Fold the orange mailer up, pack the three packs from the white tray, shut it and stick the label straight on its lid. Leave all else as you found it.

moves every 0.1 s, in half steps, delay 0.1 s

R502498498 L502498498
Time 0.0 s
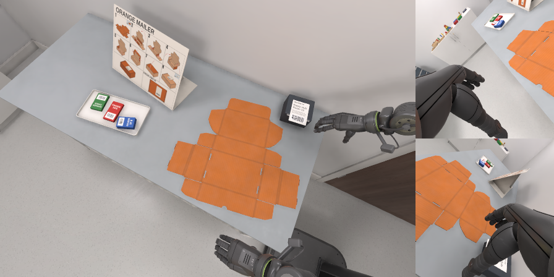C567 R610657320500600500409500542081t513490603i518589604m503590605r489590602l476588586e678563282 L524657235500600500591500458081t513510603i518411604m503410605r489410602l476412586e545597150

R502504498 L502504498
R502516498e496518502 L502518498e500520502
R502532496e496534500 L502532496e500536500
R500540496e498544498 L500540496e500544500
R500532496e498538500 L500532496e500538500
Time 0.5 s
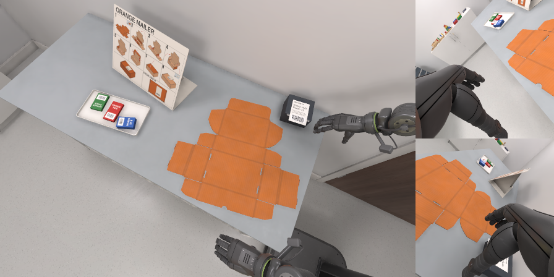C567 R610660320500600500409500542081t513490603i518589604m503590605r489590602l476588586e678567282 L524660235500600500591500458081t513510603i518411604m503410605r489410602l476412586e545601150

hold
hold
L502502498
hold
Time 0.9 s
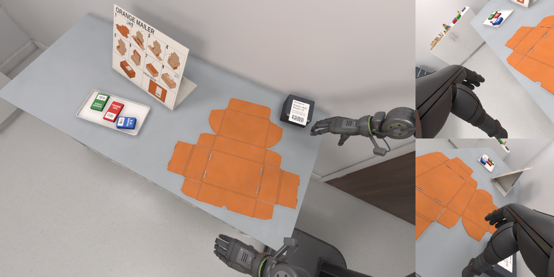C567 R610663320500600500409500542081t513490603i518589604m503590605r489590602l476588586e678569282 L524663235500600500591500458081t513510603i518411604m503410605r489410602l476412586e545604150

hold
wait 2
B501502498
B502506493
B503512487
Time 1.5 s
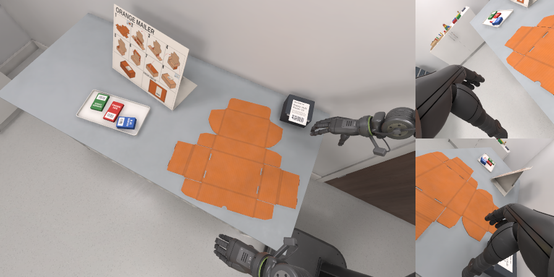C567 R610663320500600500410500543081t513490603i518589604m503590605r489590602l476588586e678569281 L524663236500600500590500457081t513510603i518411604m503410605r489410602l476412586e544604150

B504518481
B506523476
B508528470
B509533465
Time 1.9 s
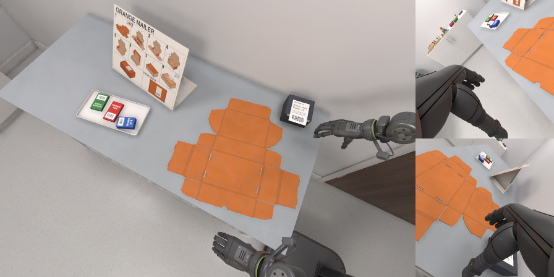C567 R613663316500600500412500548081t513490603i518589604m503590605r489590602l476588586e678569272 L522663237500600500588500452081t513510603i518411604m503410605r489410602l476412586e536604151

B511537459
B512542455
B514546450
B515551445
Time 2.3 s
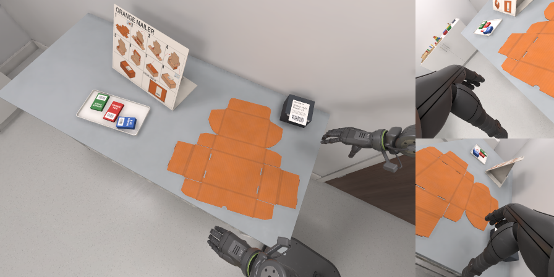C567 R618663309500600500418500558081t513490603i518589604m503590605r489590602l476588586e678569256 L519663240500600500582500442081t513510603i518411604m503410605r489410602l476412586e522604153

B517554441
B518558437
B519561434
B520564430
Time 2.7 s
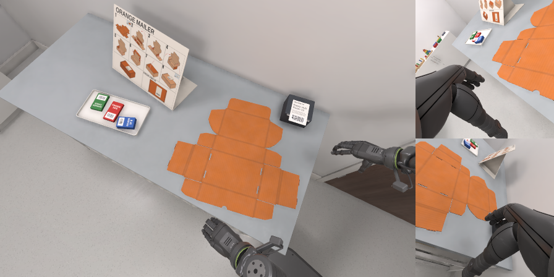C567 R624663296500600500430500571081t513490603i518589604m503590605r489590602l476588586e674569234 L515663246500600500570500429081t513510603i518411604m503410605r489410602l476412586e502604160

B521567427
B523569424
B523571422
B524573421
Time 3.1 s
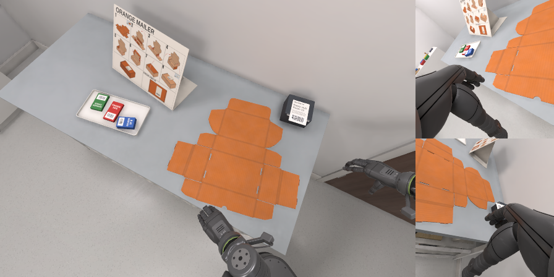C567 R629663279500600500446500584081t513490603i518589604m503590605r489590602l476588586e664569208 L511663253500600500554500416081t513510603i518411604m503410605r489410602l476412586e480604172

B524574419
B525575418
B525575417
B525576418
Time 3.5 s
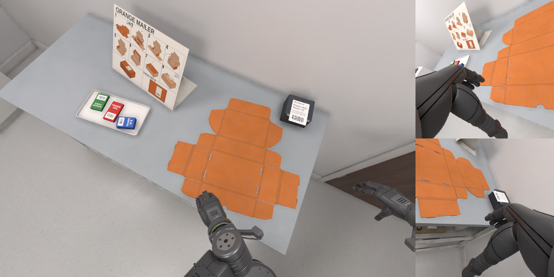C567 R629663261500600500467500594081t513490603i518589604m503590605r489590602l476588586e647569183 L509663262500600500533500406081t513510603i518411604m503410605r489410602l476412586e460604191

B525576418
B525575418
B524574419
B524572420
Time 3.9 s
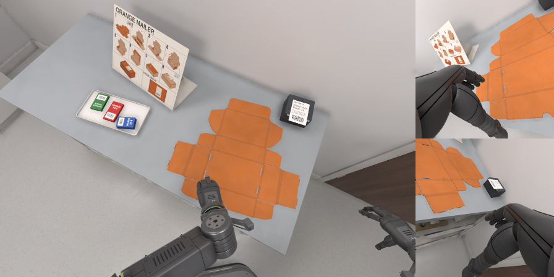C567 R625663242500600500490500599081t513490603i518589604m503590605r489590602l476588586e625569162 L508663272500600500510500401081t513510603i518411604m503410605r489410602l476412586e445604213

B523571422
B522569425
B521567428
B521564430
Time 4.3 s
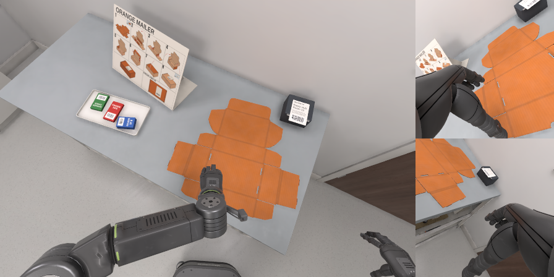C567 R618663226500600500511500599081t513490603i518589604m503590605r489590602l476588586e600569148 L510663280500600500489500401081t513510603i518411604m503410605r489410602l476412586e435604237

B520561433
B518558437
B516554441
B515550445
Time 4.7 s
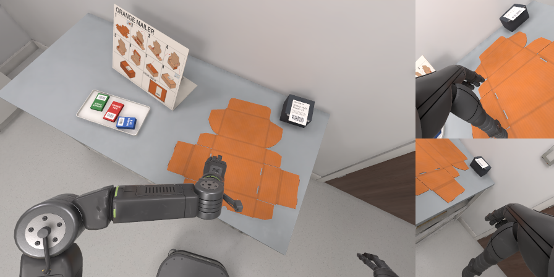C567 R609663214500600500530500595081t513490603i518589604m503590605r489590602l476588586e578569141 L513663288500600500470500405081t513510603i518411604m503410605r489410602l476412586e432604258

B514546450
B512542455
B511537460
B509533465
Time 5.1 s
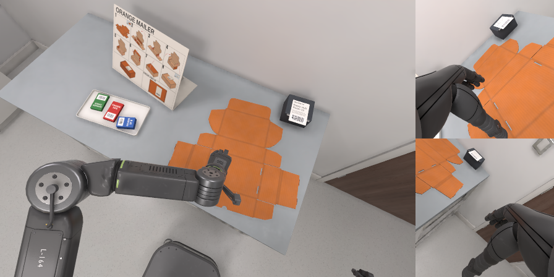C567 R601663206500600500543500590081t513490603i518589604m503590605r489590602l476588586e561569138 L516663292500600500457500410081t513510603i518411604m503410605r489410602l476412586e431604273

B508528470
B506522476
B505517482
B503512487
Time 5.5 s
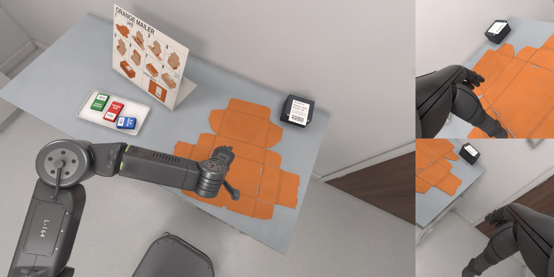C567 R595663203500600500550500587081t513490603i518589604m503590605r489590602l476588586e551569138 L518663295500600500450500413081t513510603i518411604m503410605r489410602l476412586e432604282

B501507493
hold
hold
hold
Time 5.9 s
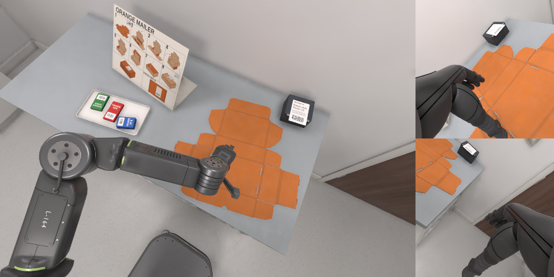C567 R594663202500600500551500586081t513490603i518589604m503590605r489590602l476588586e549569138 L518663295500600500449500414081t513510603i518411604m503410605r489410602l476412586e432604283

hold
hold
hold
hold
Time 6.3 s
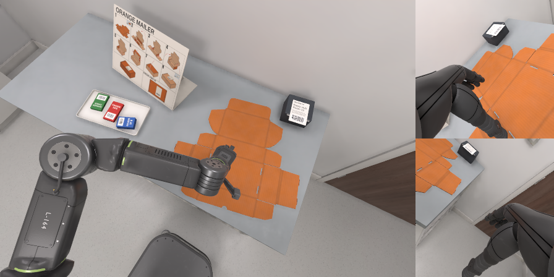C567 R594663202500600500551500586081t513490603i518589604m503590605r489590602l476588586e549569138 L519663295500600500449500414081t513510603i518411604m503410605r489410602l476412586e432604283

hold
hold
L500502494496498496500
L503506484483492491500e498506502
L510512467467484480500e494510504
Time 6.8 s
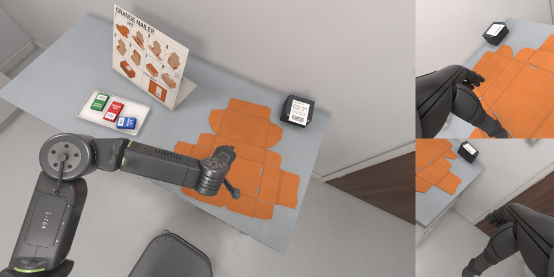C567 R594663201500600500551500586081t513490603i518589604m503590605r489590602l476588586e549569138 L519664294501600498449498414081t513510603i518411604m503410605r489410602l476412586e432604283

L521516448444472468500e490514507
L531514428419458455500e485524511
L542502413394442445500e479528513
L550482408370424439500e475536516
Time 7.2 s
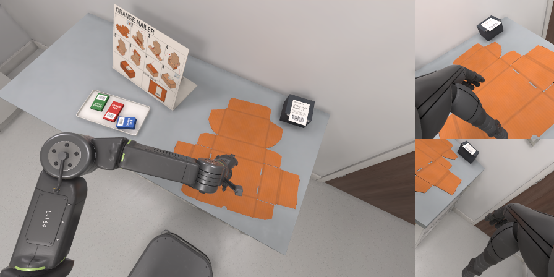C567 R594663201500600500551500586081t513490603i518589604m503590605r489590602l476588586e549569138 L524666283524590464464474410081t513510603i518411604m503410605r489410602l476412586e430607285

L558454416347406438500e469540516
L562426438324388440500e465546516
L560400476300374443500e461548515
L550386527280364449500e457554515
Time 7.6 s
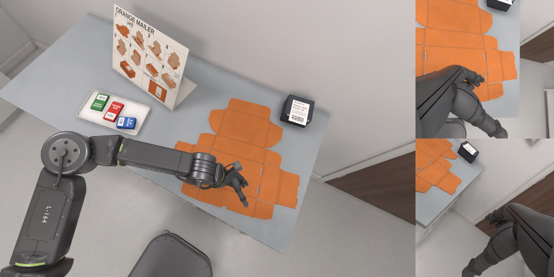C567 R594663201500600500551500586081t513490603i518589604m503590605r489590602l476588586e549569138 L536655271575525439487415449081t513510603i518411604m503410605r489410602l476412586e425612287

L532390584260358454500e451556513
L505410638247358459500
L474450680237358460500
L440500703232360456500
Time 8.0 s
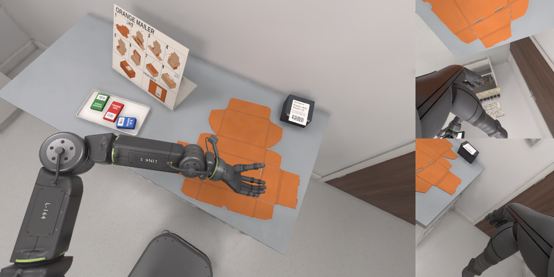C567 R594663201500600500551500586081t513490603i518589604m503590605r489590602l476588586e549569138 L541638290593472523463426557081t513510603i518411604m503410605r489410602l476412586e418620289

Re502500502 L408552705236360452500e446560504
L380600685246360447500e448556502
L362634652262358446500e450552497
L349654611282356447500e452544495
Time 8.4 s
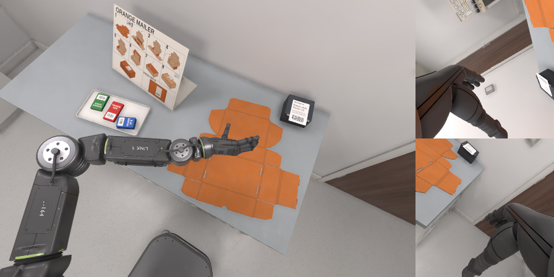C567 R594663202500600500551500586081t513490603i518589604m503590605r489590602l476588586e549570137 L524651322547541579412531536081t513510603i518411604m503410605r489410602l476412586e409629289

L342660571311356457500e453536493
L340654535344362475500e464524494
L342640505373374495500e468516494
L354618482398392507500e470510494
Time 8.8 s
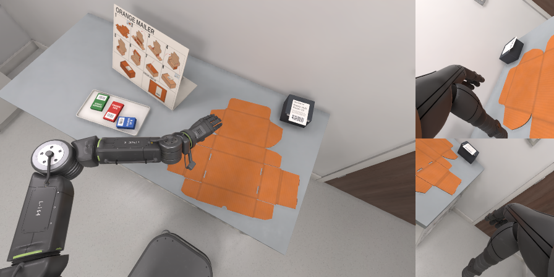C567 R594663202500600500551500586081t513490603i518589604m503590605r489590602l476588586e550569137 L499677330514593533431533436081t513510603i518411604m503410605r489410602l476412586e402633288

L374592469419410516500e478504496
L397568463439430516500
L426546467457450515500
L452526477473470512500
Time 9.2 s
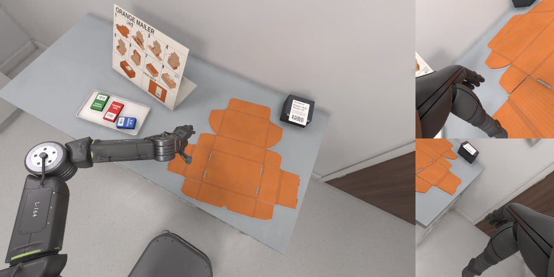C567 R594663202500600500551500586081t513490603i518589604m503590605r489590602l476588586e549569137 L481690324500600498465498407081t513510603i518411604m503410605r489410602l476412586e399634287

hold
L490504495494494504500
hold
hold
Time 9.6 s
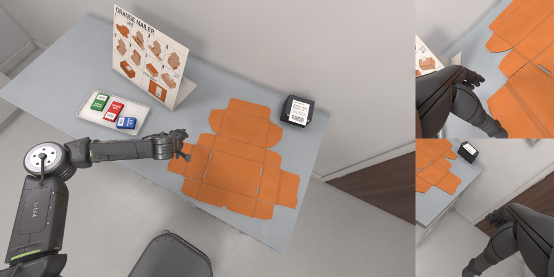C567 R594663202500600500551500586081t513490603i518589604m503590605r489590602l476588586e549569137 L478692323497600492471491405081t513510603i518411604m503410605r489410602l476412586e398635287

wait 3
L496498496
hold
hold
L498498498
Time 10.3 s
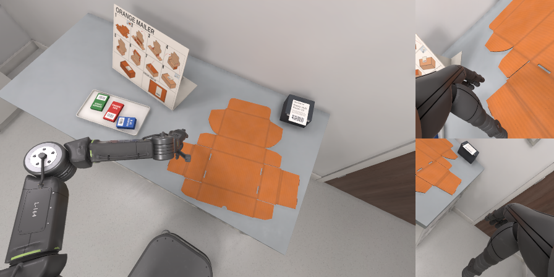C567 R594663202500600500551500586081t513490603i518589604m503590605r489590602l476588586e549569137 L478692322497600492471491405081t513510603i518411604m503410605r489410602l476412586e398634287

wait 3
R504496500504500498500
R514494501508500497500
R530490502516502493500
R548486503523502490500
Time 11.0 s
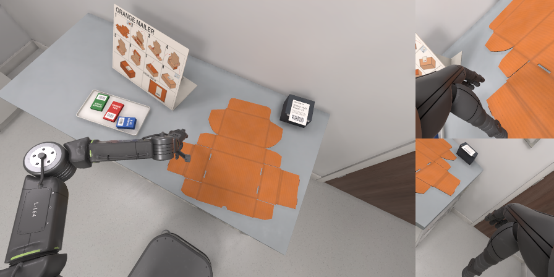C567 R596662202501600503551497586081t513490603i518589604m503590605r489590602l476588586e550571135 L478692322497600492471491405081t513510603i518411604m503410605r489410602l476412586e398634287

R568486503529504486500
R584488502535506482500
R598496497537510477500
R610508495536516475500e552608438
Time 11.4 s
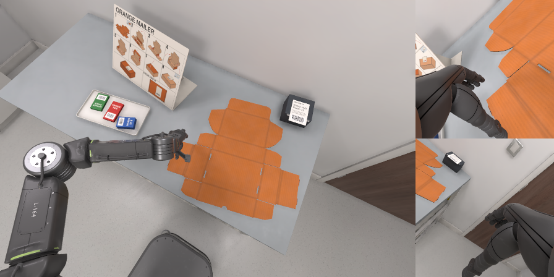C567 R609661203510597520553478582081t513490603i518589604m503590605r489590602l476588586e556581125 L478692322497600492471491405081t513510603i518411604m503410605r489410602l476412586e398634287

R614526494532518474500e556628444
R616550496526522476500e561650456
R609580505519524481500e564672474
R592608524507520487500e562680500
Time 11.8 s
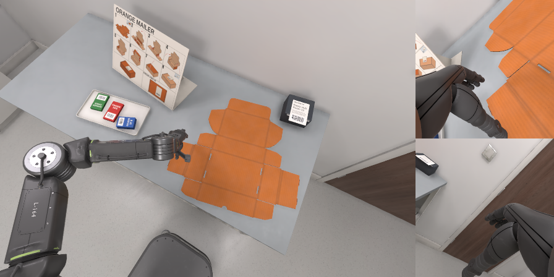C567 R627666203525591534556458571081t513490603i518589604m503590605r489590602l476588586e565602117 L478692322497600492471491405081t513510603i518411604m503410605r489410602l476412586e398634287

R566630552498514494500e562686530
R538646588488506501500e557686566
R509650628480498507500e551680601
R481640662473490514500e543658635
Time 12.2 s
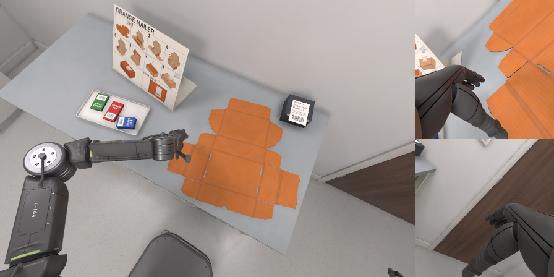C567 R637688213527592529560460569081t513490603i518589604m503590605r489590602l476588586e574631124 L478692322497600492471491405081t513510603i518411604m503410605r489410602l476412586e398634287

R457612689469484520500
R434576707466478526500
R412536712464474529500
R392500706466470530500
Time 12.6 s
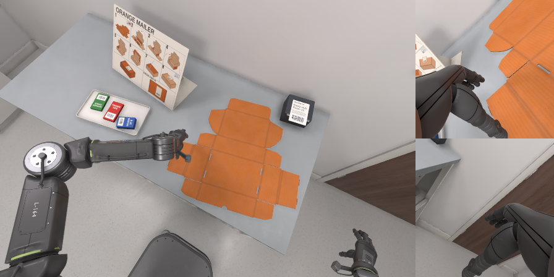C567 R630704242512598515557481580081t513490603i518589604m503590605r489590602l476588586e579649151 L478692322497600492471491405081t513510603i518411604m503410605r489410602l476412586e398634287

R373470695468466526500e481506696
R364454678471464520500e470486680
R362446656477464514500e465472661
R369448631482468507500
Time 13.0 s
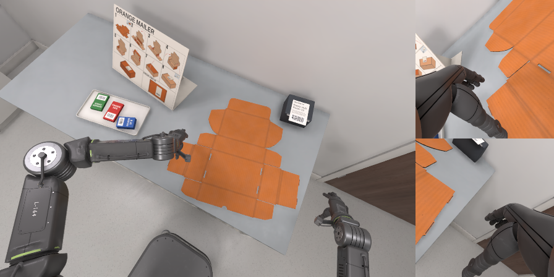C567 R610699271498600499543502590081t513490603i518589604m503590605r489590602l476588586e576649180 L478692322497600492471491405081t513510603i518411604m503410605r489410602l476412586e398634287

R383452606486474503500
R403462583490480501500
R430470557494484498500
R456482533
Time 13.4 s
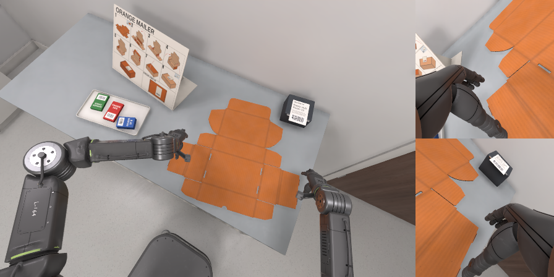C567 R594693286497600492531509595081t513490603i518589604m503590605r489590602l476588586e570646195 L478692323497600492471491405081t513510603i518411604m503410605r489410602l476412586e398634287

hold
hold
hold
R498498498
hold
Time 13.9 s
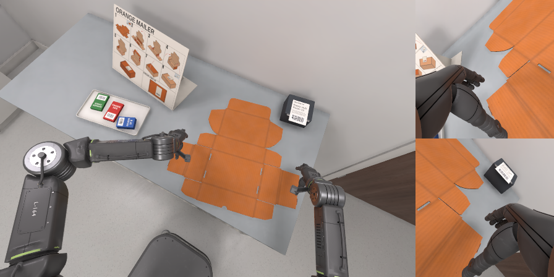C567 R591692289498600492529509595081t513490603i518589604m503590605r489590602l476588586e569645197 L478692322497600492471491405081t513510603i518411604m503410605r489410602l476412586e398634287

hold
hold
hold
R498496496
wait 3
R503544514 L503546514
R506588530 L506590528
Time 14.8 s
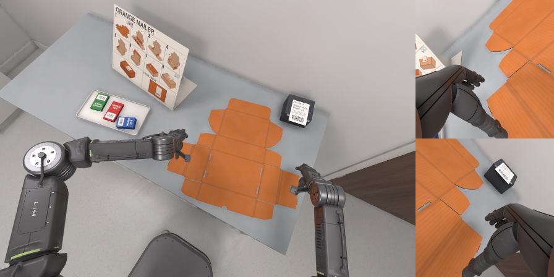C567 R591692289498600492529509595081t513490603i518589604m503590605r489590602l476588586e569646197 L478692323497600492471491405081t513510603i518411604m503410605r489410602l476412586e398635287

R506614532 L506614532
R503604522 L503604522e532544500
R498570496 L496568498
R488536471 L488534475
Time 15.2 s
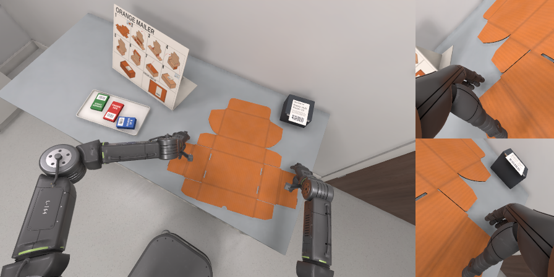C567 R592709293497600491529509595081t513490603i518589604m503590605r489590602l476588586e562652205 L479709327497600491471491405081t513510603i518411604m503410605r489410602l476412586e403642287

R470510442500504498500e545516427 L473510456502502500500
R450506417500508500500e561512398 L458506447500506500500
R433504402498510502500m500497501 L448504445498510500500m500503501
R425504395498510502500 L442504444498512500500m500504501
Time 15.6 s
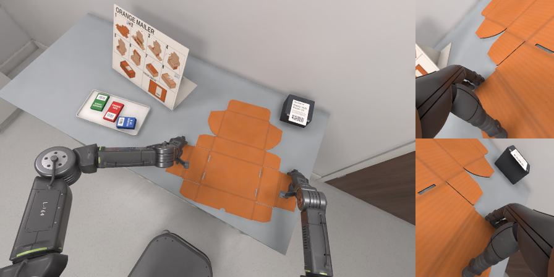C567 R586710283498600493532507595081t513490603i518590604m503592605r489590602l476588586e570654191 L474710320497600493469493405081t513510603i518410604m504407604r489410602l476412586e396642286

R420504391498512502500m500496501 L440504444496512500500m500505501
R423504393496512502500 L442504448496512500500m499506501
R423504395496512504500 L447504454496512502500m499506502
R427504399496512504500i500498501m500496501 L453504459496512502500
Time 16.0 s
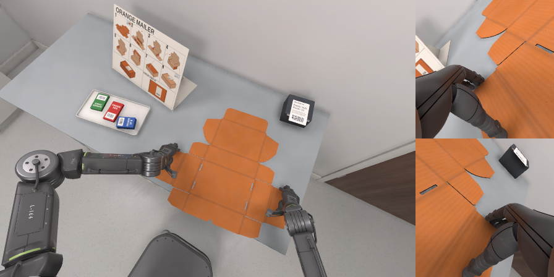C567 R574710268498600493538507592081t513490603i518590604m503591605r489590602l476588586e575655174 L465710313497600493462493408081t513510603i518410604m503409604r489410602l476412586e386641283

R434504408496512504500 L460504465496512502500m500505502
R442504420496512502500m501495501 L464504468496512500500
R451504435496512502500e505498462 L466504472498512500500m500507501
R458504447496510502500e504496472 L470504476498510502500
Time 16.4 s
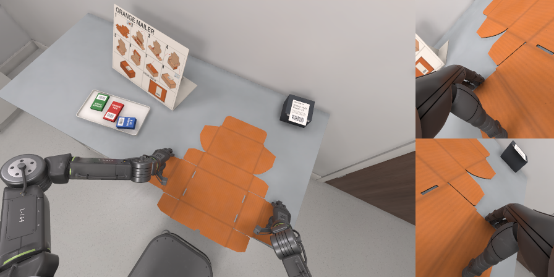C567 R565710255497600494544507590081t513490603i517589604m503590605r489590602l476588586e577655164 L460710308497600493456493410081t513510603i518410604m504409605r489410602l476412586e379640280

R471504464496508502500 L479504481496508502500m499507501
R482504477 L487504489496504502500
hold
L496504496
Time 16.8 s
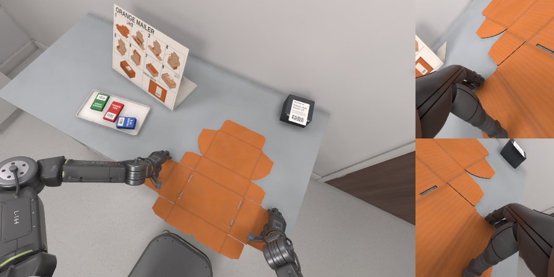C567 R561710251497600494547507588081t513490603i518589604m504590605r489590602l476588586e577654162 L457710306496600493453492412081t513510603i518410604m503410605r489410602l476412586e376640278

Rm500495501 Lm500506502
Ri501499500
R500494502 L500494502
R507476514m499495502 L505476514
R514460527 L512460527e513478511
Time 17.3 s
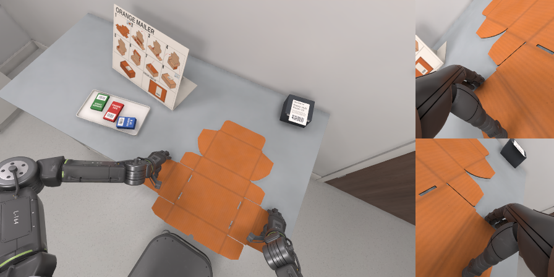C567 R561709251496600493546508588081t513490603i518588604m504587606r489590602l476588586e577654162 L457709306496600493453492412081t513510603i518411604m503414606r489410602l476412586e376640278

R521448537i500501500m500501500 L519448539m500500499
R518454535i499501500m500503499 L518454535m500496499
R512470523m500504499 Lm500495499
hold
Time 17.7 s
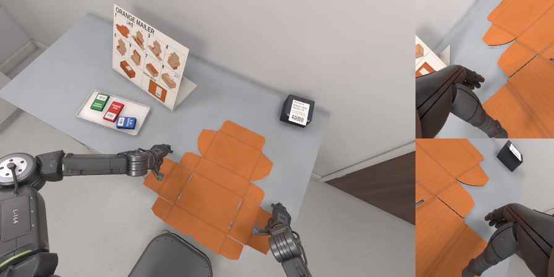C567 R564702257496600492547509588081t513489603i518589604m503588606r489590602l476588586e578652166 L460702312496600492453491412081t513511603i518411604m503412606r489410602l476412586e379636280

R500494502
hold
hold
B499500501
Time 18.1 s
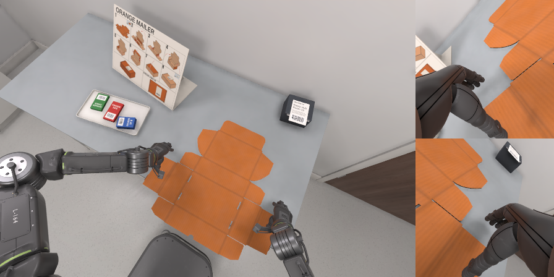C567 R565701257496600492547509588081t513489603i517589604m503590606r489590602l476588586e578652167 L460702312496600492453491412081t513511603i518411604m503411606r489410602l476412586e379636280

B491498507
B479496516
B470495522
B473495520
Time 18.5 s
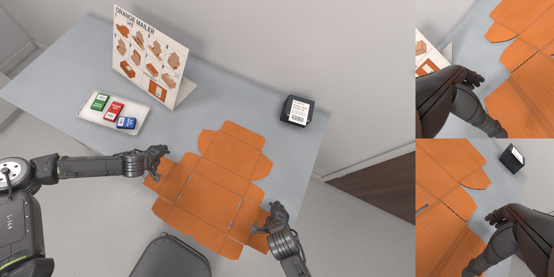C567 R559702255496600492543509590081t513489603i517589604m503590606r489590602l476588586e575652164 L453702306496600492457491410081t513511603i518411604m503411606r489410602l476412586e372636271

B485497511
hold
hold
hold
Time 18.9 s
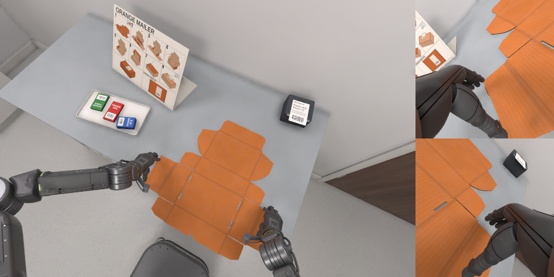C567 R556702253496600492542509591081t513489603i517589604m503590606r489590602l476588586e574652164 L449702303496600492459491409081t513511603i518411604m503411606r489410602l476412586e369636266

hold
L495492490
hold
hold
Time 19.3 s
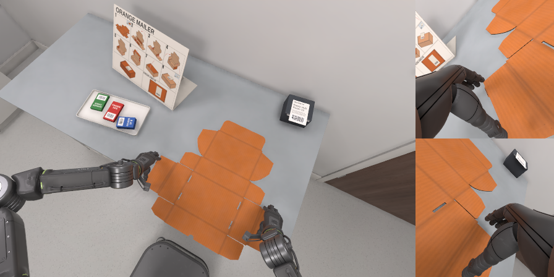C567 R556701253497600492542508591081t513489603i517589604m503590606r489590602l476588586e574652164 L449701302496600492459491409081t513511603i518411604m503411606r489410602l476412586e369636266

hold
hold
hold
R508478503 L529472478512510495500
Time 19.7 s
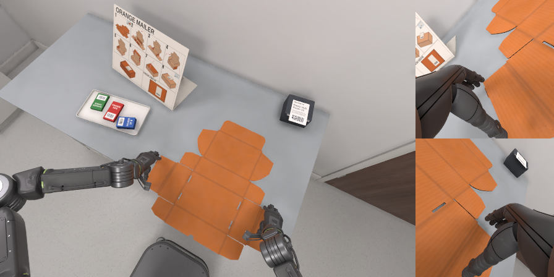C567 R556701253496600492542509591081t513489603i517589604m503590606r489590602l476588586e574652164 L449702302496600492459491409081t513511603i518411604m503411606r489410602l476412586e369636266

R519460513502502504500 L559452458524518492500
R530450524507510522500 L591456430535526488500
R536454534513518543500 L608480408539528487500
R541472543518526563500 L617504392539530485500e574542531
